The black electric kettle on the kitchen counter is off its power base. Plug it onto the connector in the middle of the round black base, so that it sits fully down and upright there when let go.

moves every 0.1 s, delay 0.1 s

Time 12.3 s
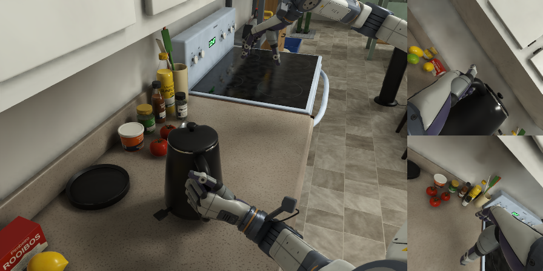C533 R549583491500600500418500558096t515488623i521606624m504606625r487607622l472604602e640560513 L503610387465473590589520541000t554400578i522452581m505451579r488453575l471452571e554584291

L499497501503500501500m500500498r500500499
L495497503
L489496505503499501500
L480496508503497501500i500500498
L471496511503496501500r500500499e486503517
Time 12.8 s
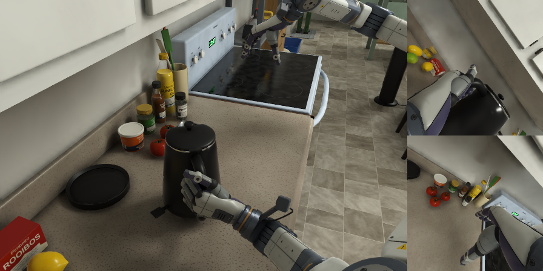C533 R549583491500600500418500558096t515488623i521606624m504606625r487607622l472604602e640560513 L500610389464473589588520542000t554400578i522453581m505451579r488453574l471452571e553585293

L463496514503495501500e483503522
L456496516502494502500i500500497m500500498
L451496518502493501500
L450496519502493501500r500500499
L449495519503493501500t501500500e482506536
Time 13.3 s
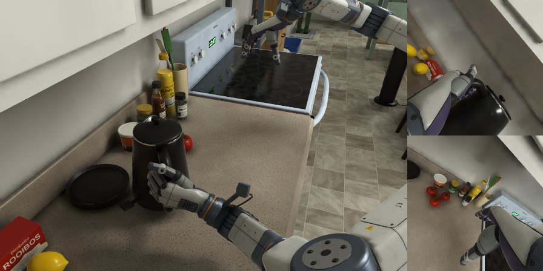C533 R549583491500600500418500558096t515488623i521606624m504606625r487607622l472604602e640560513 L478610396456472586584521550000t554400578i522454580m505452579r488453574l471452571e545588304

L448495519503493501500
L450495519502493500500
L451495518502493500500t501500500
L455495516502494500500
L461495514503494501500e492506540
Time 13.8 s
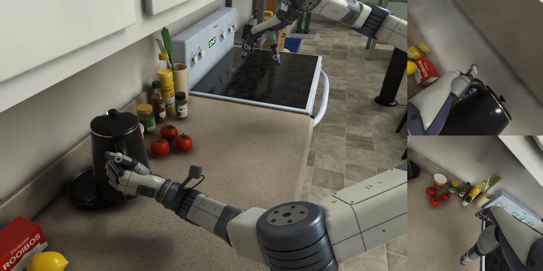C533 R549583491500600500418500558096t515488623i521606624m504606625r487607622l472604602e640560513 L451610405448472581579521558000t555400578i522454580m505453579r488454574l471452571e537592323

L469495511503495501500t501501500e495504535
L478494509502496501500e497503528
L487494505
L495496502
L498495499
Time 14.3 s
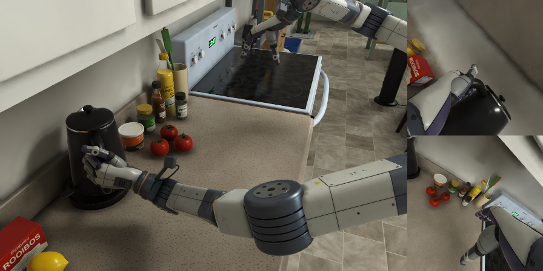C533 R549583491500600500418500558096t515488623i521606624m504606625r487607622l472604602e640560513 L438610410444472578576521562000t556401578i522454580m505453579r488454574l471452571e534595338

hold
L502495500502499501500
hold
hold
hold
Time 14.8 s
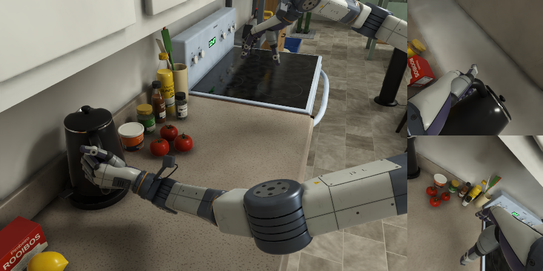C533 R549583491500600500418500558096t515488623i521606624m504606625r487607622l472604602e640560513 L437610410443472577575521563000t556401578i522454580m505453579r488454574l471452571e534595339

Lt501500501
L503494500
L504493500
L504492499
L504493499
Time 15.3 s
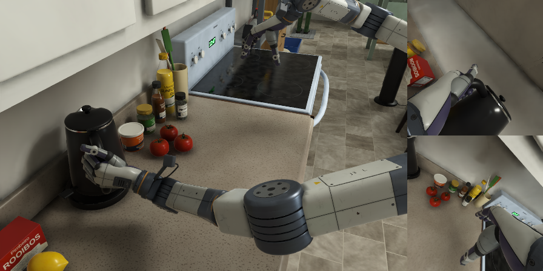C533 R549583491500600500418500558096t515488623i521606624m504606625r487607622l472604602e640560513 L438610410443472577575521563000t557401579i522454580m505453579r488454574l471452571e534595339

hold
hold
hold
L496497500
L491499500
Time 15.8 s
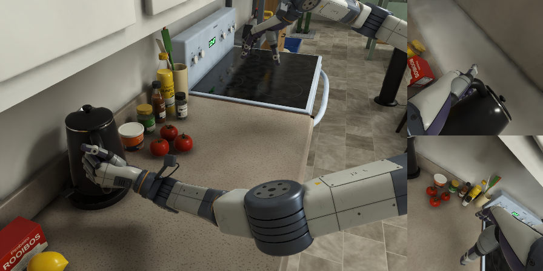C533 R549583491500600500418500558096t515488623i521606624m504606625r487607622l472604602e640560513 L438609410443472577575521563000t557401579i522454580m505453579r488454574l471452571e534594338

L490503500
L494506500
L498508499
L501507500
L503506500i500500497
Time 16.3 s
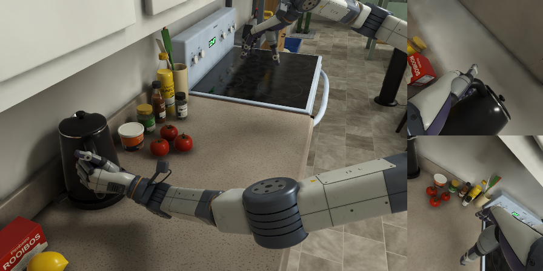C533 R548583491500600500418500558096t515488623i521606624m504606625r487607622l472604602e640560513 L433614410443472577575521563000t557401579i522454580m505453579r488454574l471452571e535598344

L503504501
L503500500
hold
L502500500
hold
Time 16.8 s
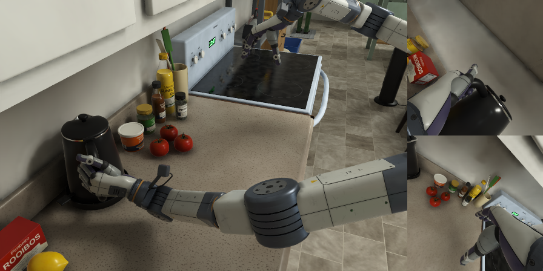C533 R549583491500600500418500558096t515488623i521606624m504606625r487607622l472604602e640560513 L434616410443472577575521563000t557401579i522454580m505453579r488454574l471452571e535600345

hold
L502501499500500500500i500498501m500498502r500499503l500499502
Lt503501500i500493509m500493513r500495512l500494510
L502500498t506503501i500479520m500478526r499480525l498484518
L502500497t506503501i501469521m500466527r499475525l498486514
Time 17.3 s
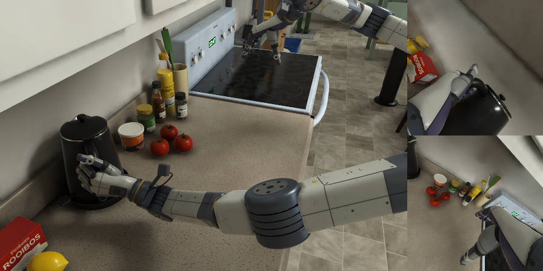C533 R549583491500600500418500558096t515488623i521606624m504606625r487607622l472604602e640560513 L434617410443473577575521563000t559402579i522450587m505448588r488451583l471448578e535600345

L502500496t504502501i501471514l498488508
L502501495i501482505r500489506l499493503
L503501488i501495501r499492503
L506501481i500501499e500494481
L512500471e501490468
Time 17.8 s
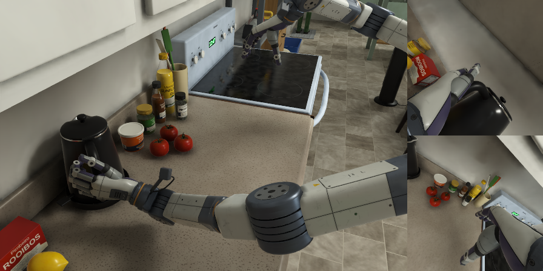C533 R549583491500600500418500558096t515488623i521606624m504606625r487607622l472604602e640560513 L435616406443472577575520563000t564404580i523417606m505417610r487424606l468432591e535600342

L519499467r500499500e503489460
L523499464i500501500e506489456
L524498466
L520498472
L516499479
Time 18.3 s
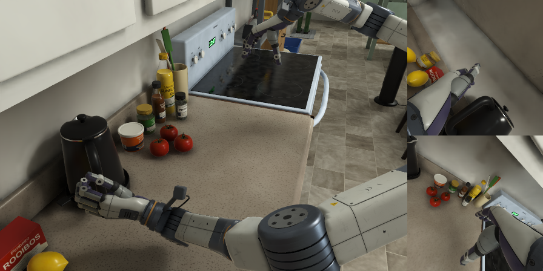C533 R549582491500600500418500558096t515488623i521606624m504606625r487607622l472604602e640560513 L445616389442472577575520563000t564404580i523420605m505417610r487422606l468432591e538594323

L509499488
L505500494
hold
L500500499
hold
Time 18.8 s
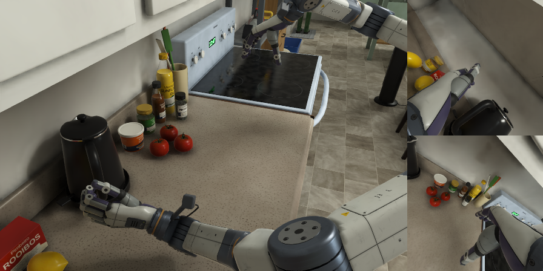C533 R549583491500600500418500558096t515488623i521606624m504606625r487607622l472604602e640560513 L449616385443472577575521563000t564404580i523420605m505417610r487422606l468432591e540593316

hold
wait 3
L499501501
L498502501
L498502501
hold
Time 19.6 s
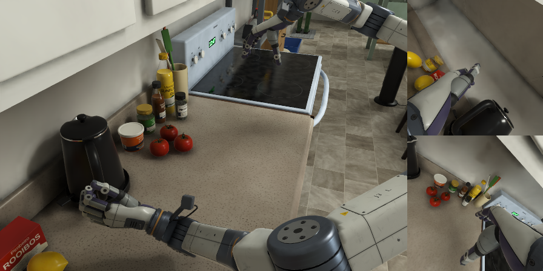C533 R549583491500600500418500558096t515488623i521606624m504606625r487607622l472604602e640560513 L448616385443472577575520563000t564404580i523420605m505417610r487422606l468432591e540593317

hold
hold
hold
hold
hold
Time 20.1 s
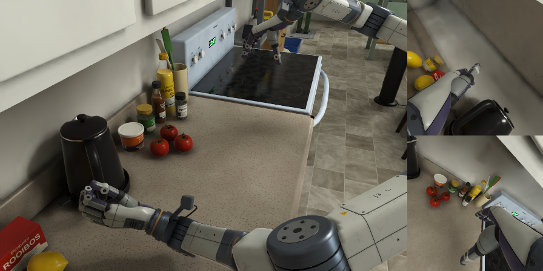C533 R549583491500600500418500558096t515488623i521606624m504606625r487607622l472604602e640560513 L448616385443472577575521563000t564404580i523420605m505417610r487422606l468432591e540593317

hold
hold
hold
hold
hold
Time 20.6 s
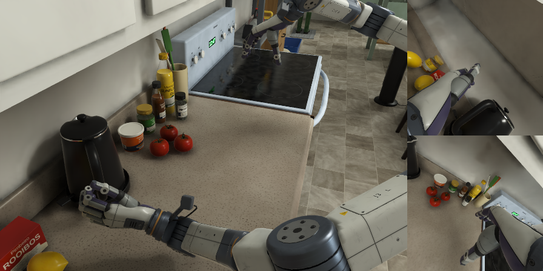C533 R549583491500600500418500558096t515488623i521606624m504606625r487607622l472604602e640560513 L448617385443472577575521563000t564404580i523420605m505417610r487422606l468432591e540593317

done
